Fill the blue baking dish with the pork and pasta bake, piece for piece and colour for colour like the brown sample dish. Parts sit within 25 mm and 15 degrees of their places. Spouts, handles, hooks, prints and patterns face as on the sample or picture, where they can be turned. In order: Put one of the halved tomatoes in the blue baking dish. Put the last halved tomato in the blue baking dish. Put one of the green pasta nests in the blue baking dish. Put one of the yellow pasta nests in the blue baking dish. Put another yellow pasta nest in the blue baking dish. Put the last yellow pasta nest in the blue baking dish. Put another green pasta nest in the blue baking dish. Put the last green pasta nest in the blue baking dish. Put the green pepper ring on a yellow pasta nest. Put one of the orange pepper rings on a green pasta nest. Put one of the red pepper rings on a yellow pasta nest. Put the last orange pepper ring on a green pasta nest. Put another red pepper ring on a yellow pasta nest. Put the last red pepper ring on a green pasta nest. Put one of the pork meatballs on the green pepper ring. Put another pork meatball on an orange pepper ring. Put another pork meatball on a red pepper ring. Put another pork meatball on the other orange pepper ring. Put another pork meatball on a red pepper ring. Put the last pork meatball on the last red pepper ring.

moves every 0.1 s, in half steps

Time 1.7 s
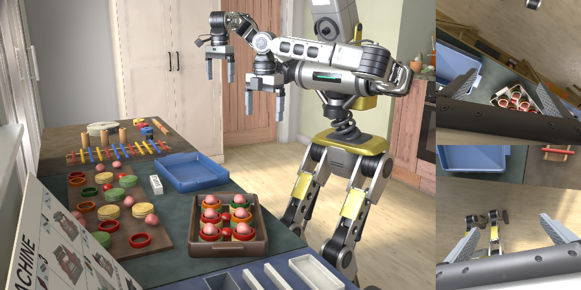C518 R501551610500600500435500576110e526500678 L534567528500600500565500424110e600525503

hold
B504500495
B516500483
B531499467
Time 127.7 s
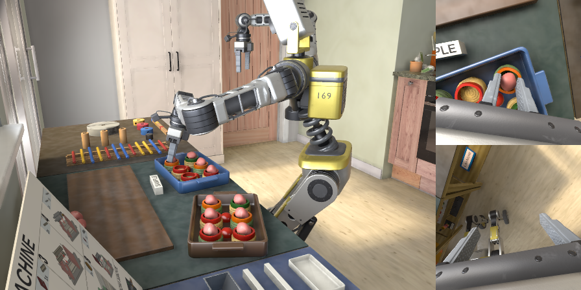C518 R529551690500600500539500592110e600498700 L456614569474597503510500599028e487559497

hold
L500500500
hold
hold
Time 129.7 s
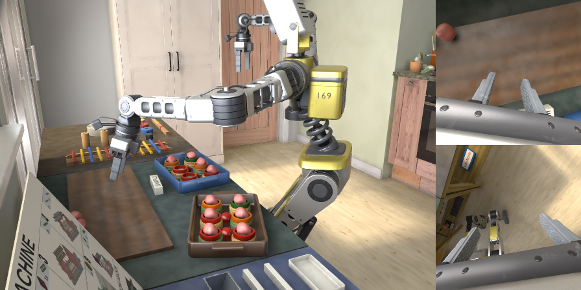C518 R529551690500600500539500592110e600498700 L422604507469595502506500600047e506548477

L450498408
L450500410499498502500
L450500410499498504500e476502516
L448502409e467500526
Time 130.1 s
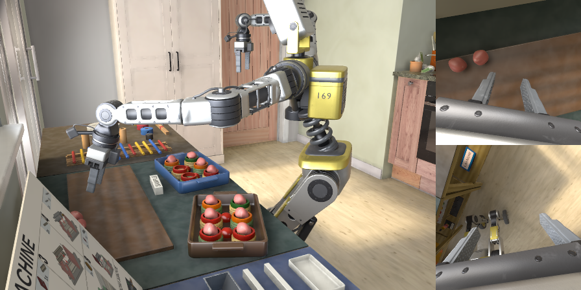C518 R529551690500600500539500592110e600498700 L411604487467594502504500600047e502549480

L449506412499498504500e458508536
L460524430
L473536450
L485526475
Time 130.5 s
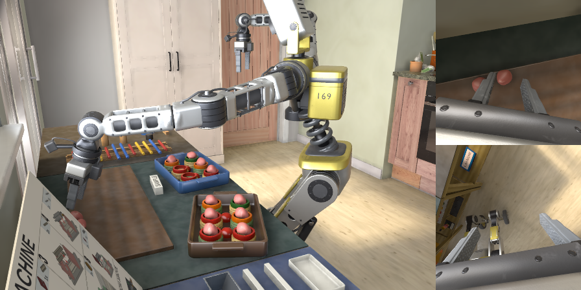C518 R529551690500600500539500592110e600499700 L404609473466594502503500600047e493552488

hold
L501500498
hold
hold
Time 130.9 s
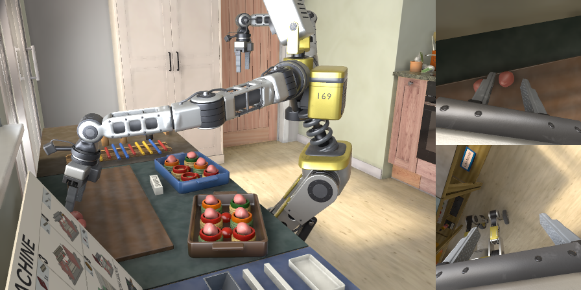C518 R529551690500600500539500592110e600499700 L404610473466594501503500600047e492552489

hold
L498526499500500500497
L497546497500500500496
L497542497
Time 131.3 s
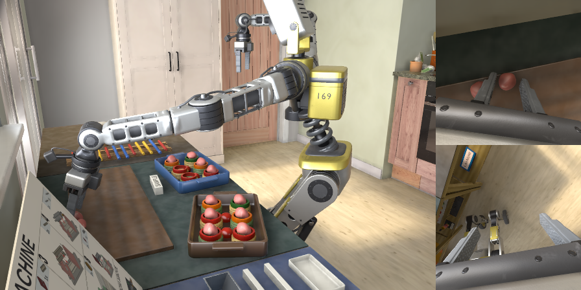C518 R529551690500600500539500592110e600499700 L403616472466594501503500600043e491554491

L500522500500500500497
L500508500
L500502500500500500497
hold
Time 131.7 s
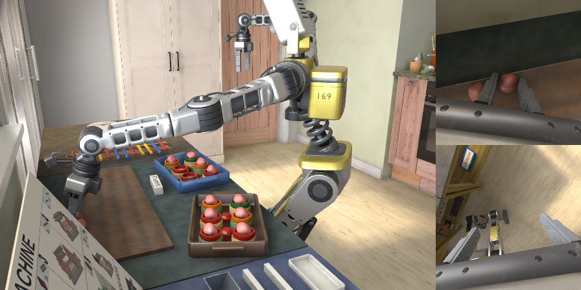C518 R529551690500600500539500592110e600499700 L403618472466594501503500600037e491556492

L500500500500500500497
hold
L499500502500500500497
hold
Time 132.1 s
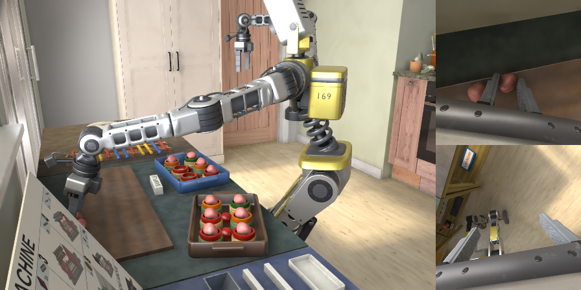C518 R529551690500600500539500592110e600499700 L403618473466594501503500600032e491556492

L500500500
hold
L500500500500500500497
L500500500500500500496
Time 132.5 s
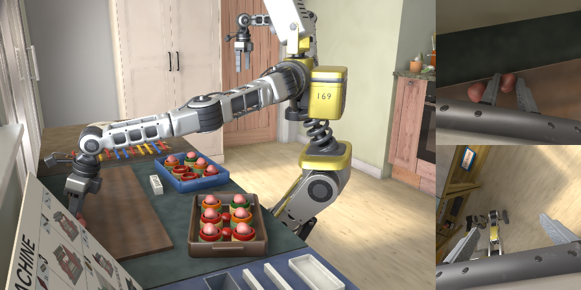C518 R529551690500600500539500592110e600499700 L403618472466594501503500600030e491556492

hold
hold
L503470503
L507440511
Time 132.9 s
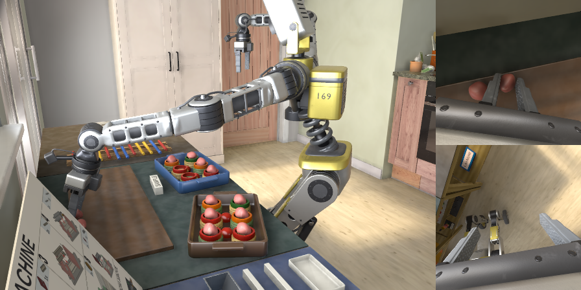C518 R529551690500600500539500592110e600499700 L403616473466594501503500600028e491555491

L522428525499498502500
L536434546500496500500
L552452563500494500500
L559472576502494501500
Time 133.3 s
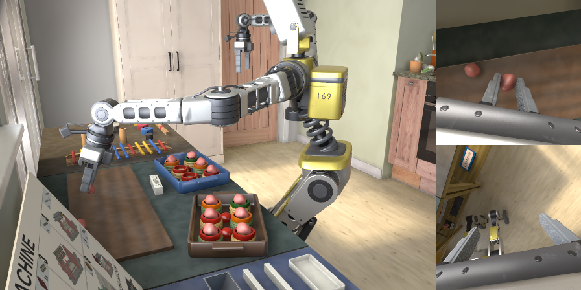C518 R529551690500600500539500592110e600499700 L412601484465594499500501600028e502549480

L563488581502494499500
L565498582501494498500
L565502582500494500500
L565502584502494501500
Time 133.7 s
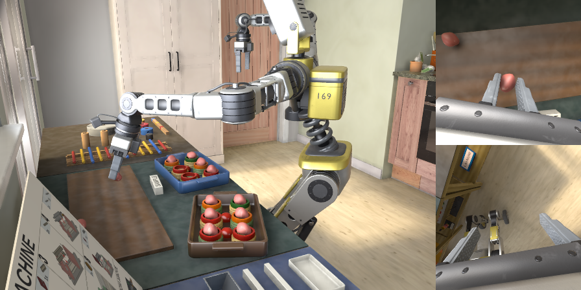C518 R529551690500600500539500592110e600499700 L426600501465594498495501600028e511546474

L565500584502494499500
L565500584501494498500
L565500584501494498500
L565502582501494498500
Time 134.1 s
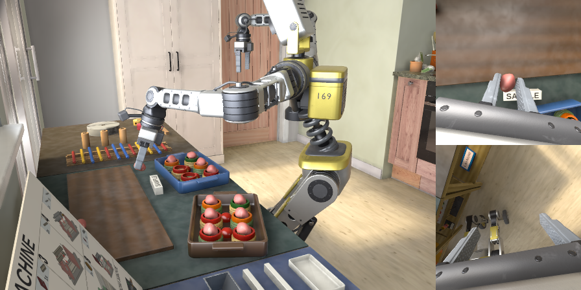C518 R529551690500600500539500592110e600498700 L440600519466594496490500600028e512545473

L565502582501494498500
L563502581500494500500
L563502581500494500500
L563504581502494499500
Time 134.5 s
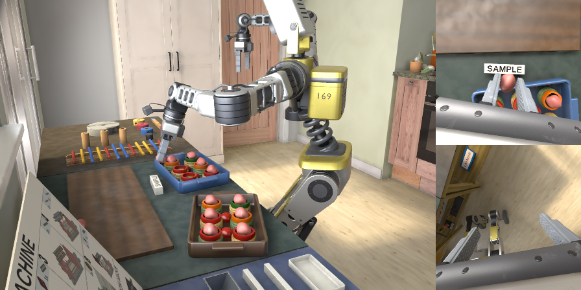C518 R529551690500600500539500592110e600498700 L454601537466594495486500599028e508547476

L562516579502494499500e454514534
L558532573500494500500
L541544552500496500500
L523554528501498498500
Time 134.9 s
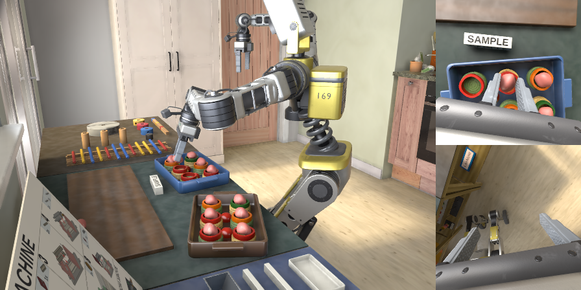C518 R529551690500600500539500592110e600498700 L464608550466594494482500598028e499552483

L509544511
L503528503
L500514500
hold
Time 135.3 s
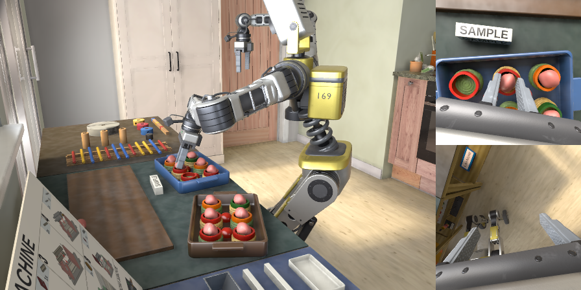C518 R529551690500600500539500592110e600498700 L465614551466594494482500598028e497554484

hold
hold
L500500500500500500518
hold
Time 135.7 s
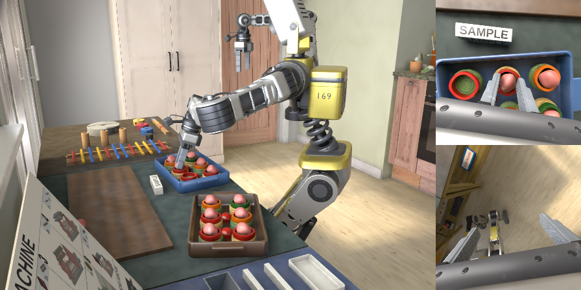C518 R529551690500600500539500592110e600498700 L464614551466594494482500598045e497554484

hold
hold
hold
hold
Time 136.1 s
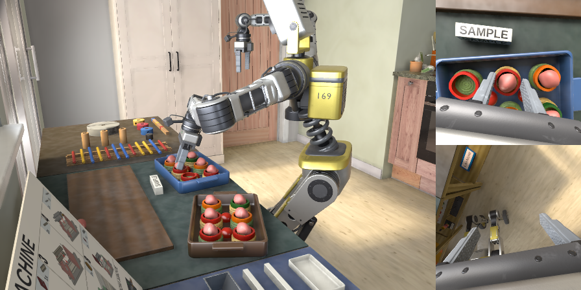C518 R529551690500600500539500592110e600498700 L464614551466594494482500598046e497554484

L493472488
L482448470
L465452444
L451470421
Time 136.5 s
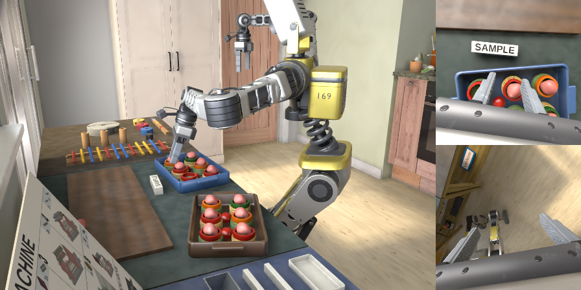C518 R529551690500600500539500592110e600498700 L459605543466594494482500598046e502550480

L442486408
L441496403
L441500403
L442500406
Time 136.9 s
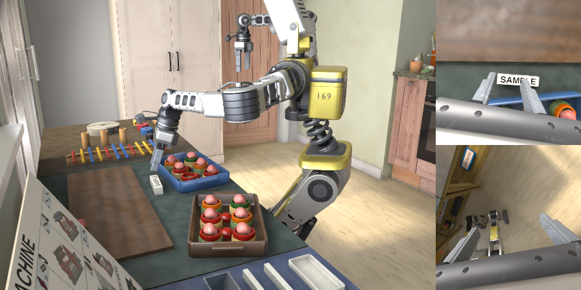C518 R529551690500600500539500592110e600498700 L447604522467594494482500598046e513545473

L442500406
L441500405
L441500405
L441500405
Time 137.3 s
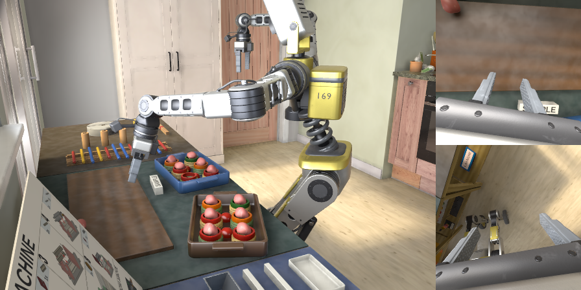C518 R529551690500600500539500592110e600498700 L434604501467594494482500598046e516544471

L441498405
L442500406
L442500406
L442500406
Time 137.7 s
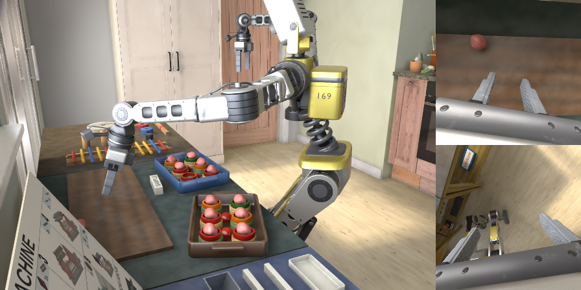C518 R529551690500600500539500592110e600498700 L422604480467594494482499598046e512546473

L441502405
L442508408e443516537
L453524426
L465532448
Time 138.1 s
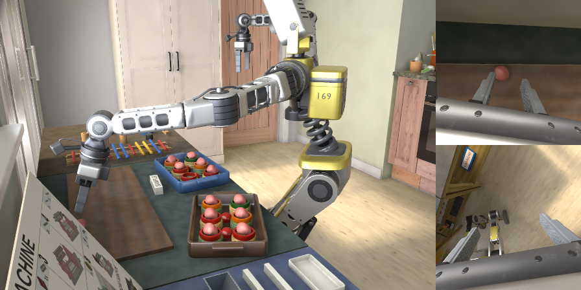C518 R529551690500600500539500592110e600498700 L411608463467594495482499598046e501549481

L483528472
hold
hold
hold
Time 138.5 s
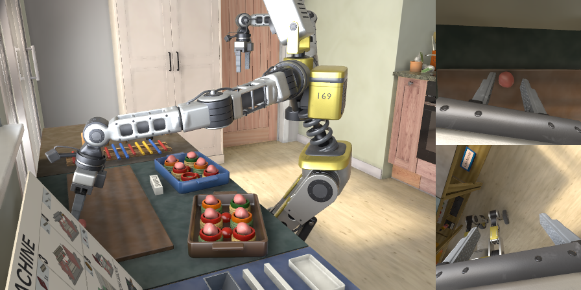C518 R529551690500600500539500592110e600498700 L410610460466594494482500598046e497551484

L499524498500498500497
L499544498500500500496
L500540500
L500522500500500500497
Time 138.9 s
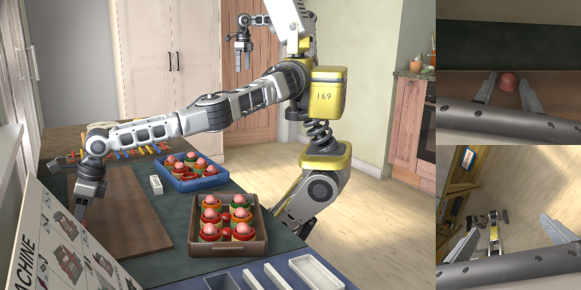C518 R529551690500600500539500592110e600498700 L410616460466594494482500598042e496554485

hold
L500502500500500500497
hold
L500500500500500500497
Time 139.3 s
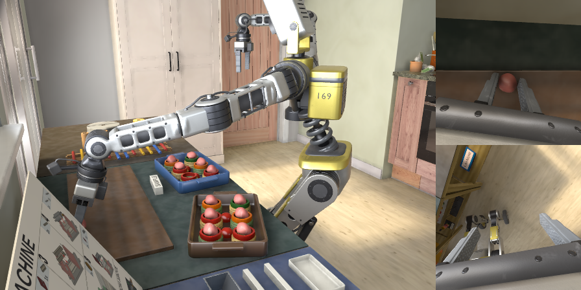C518 R529551690500600500539500592110e600498700 L410617460466594494482500598033e496554486

L500500500
L500500500500500500497
hold
hold
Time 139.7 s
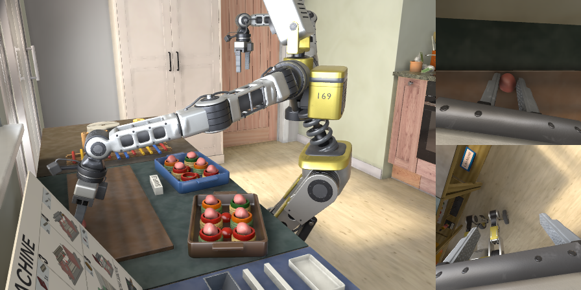C518 R529551690500600500539500592110e600498700 L410617460466594494482500598031e496554486

hold
hold
L500500500500500500497
L500500500500500500496
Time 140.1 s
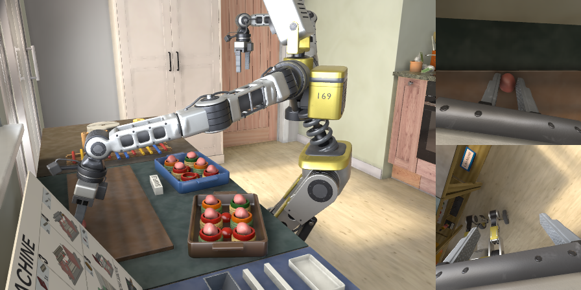C518 R529551690500600500539500592110e600498700 L410617460466594494482500598029e496554486

hold
hold
L505468504
L509436511500498500500
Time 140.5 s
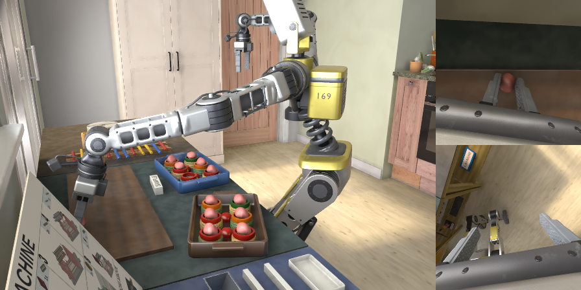C518 R529551690500600500539500592110e600498700 L410613461466594494482500598028e497553485

L525428528500488500500
L541438545500480500500
L557454561500474500500
L568474574500472500500
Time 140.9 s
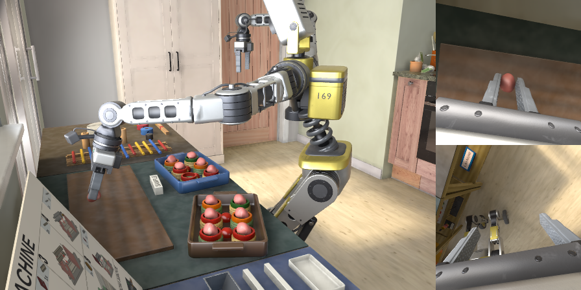C518 R529551690500600500539500592110e600498700 L420601471467594488467500594028e508547475

L574490582500472500500
L575498585501470498500
L575502585502470499500
L576502583502470499500
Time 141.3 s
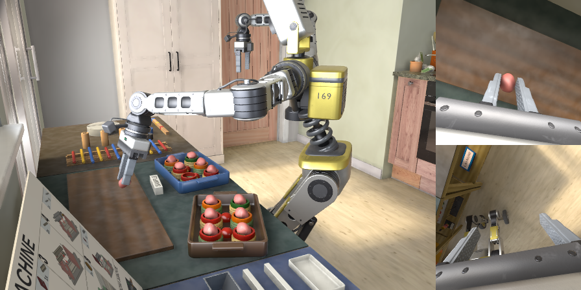C518 R529551690500600500539500592110e600498700 L436600489470594482448500585028e517543471

L576502583501470498500
L575502585501470498500
L575504585501470498500
L575502585501470498500
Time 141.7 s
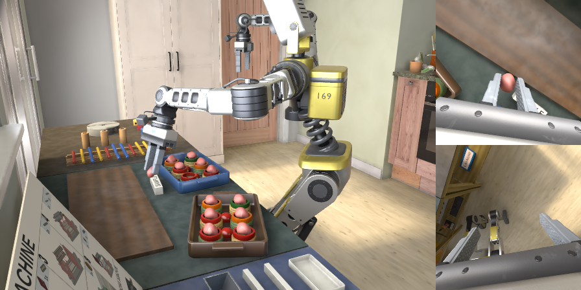C518 R529551690500600500539500592110e600498700 L450600505474594476432500573028e518543471

L577502585502470499500
L577504585502470499500
L575514585501472498500
L572526582501472498500e439524538
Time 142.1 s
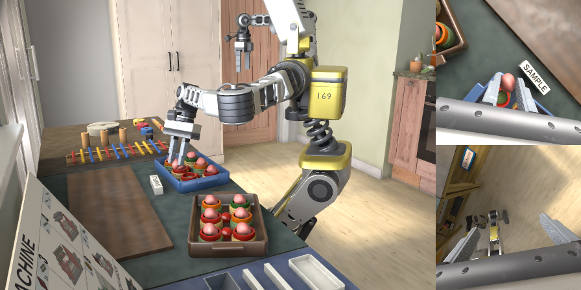C518 R529551690500600500539500592110e600498700 L466601523480594472418499557028e510547475

L555542562501476498500
L533552537500484500500
L518550518
L507534506501498498500
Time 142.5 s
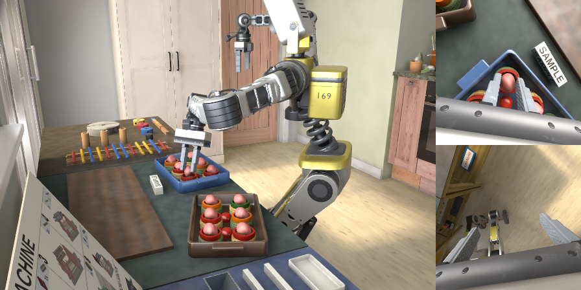C518 R529551690500600500539500592110e600498700 L474612533484594469411500547028e502551480

L500518500
hold
L500502500
hold
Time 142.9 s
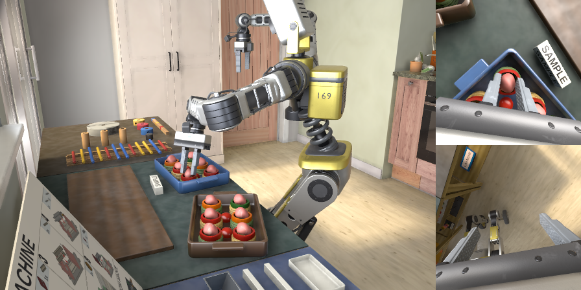C518 R529551690500600500539500592110e600498700 L474613533484594469411500546028e502552480

L500500500500500500519
hold
hold
hold
